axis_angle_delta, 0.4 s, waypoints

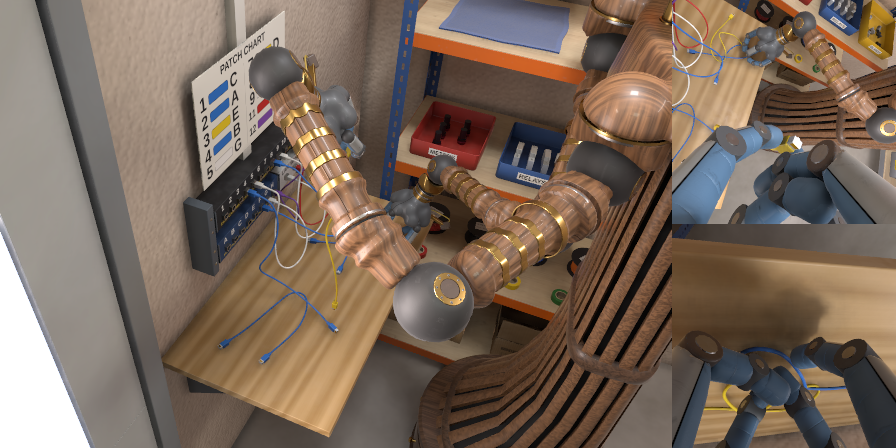R 513 -98 31, 41 16 -90, 59 71 39, 0, tips 0 -7 145, 22 0 179, 0 -7 162, -22 0 179. L 541 279 582, -27 -58 -76, -33 -69 64, 0, tips 0 -21 145, 15 0 181, 0 24 105, -13 0 181. Base. Camera 266 1226 1254, 22 -72 -66, -94 -34 5

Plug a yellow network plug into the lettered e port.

right position: 0.0 0.0 0.0; thumb: 0.0 -2.4 2.1; index: 0.0 0.0 0.0; middle: 0.0 -1.2 -1.1; ring: 0.0 0.0 0.0
left position: 0.0 0.0 0.0; thumb: 0.0 -0.5 -0.6; index: -1.5 0.1 -0.8; middle: 0.0 0.1 0.6; ring: 1.4 -0.2 -0.8
base: 0.0 0.0 0.0
